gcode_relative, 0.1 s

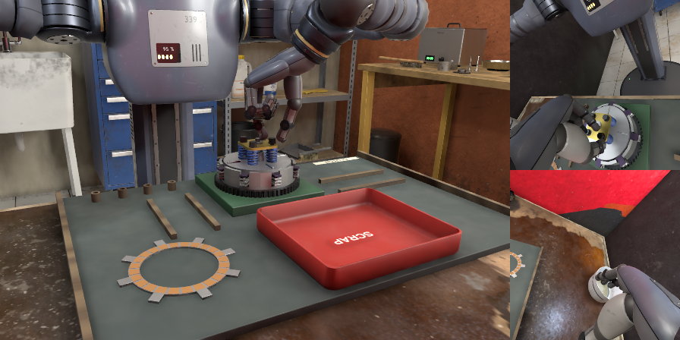R 461 -346 297, 0 0 -100, 92 -39 0, 96, tips 15 -12 123, 21 106 124, 4 106 125, -13 107 122, -28 104 102. L 461 59 113, 0 -1 -100, 72 70 -1, 6, tips 15 -32 124, 15 -61 125, 6 -44 74, -10 -41 66, -22 -39 59. Camera 1061 -232 268, -87 38 -31, 40 92 2

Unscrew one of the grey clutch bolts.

T2 G91 G1 X-0.1 Y0.2 Z-0.4 A-0.1 B0.0 C-12.0 S6.1
